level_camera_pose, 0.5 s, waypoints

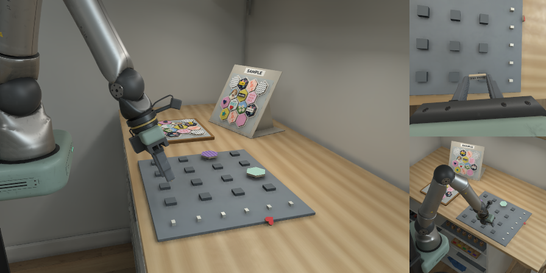R -91 334 718, 36 93 -3, 37 -18 -91, 37. Camera 1230, 0 32 95, 100 0 0
R477584430536593497537482409037

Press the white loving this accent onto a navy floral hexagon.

R476583458538592501582467454030
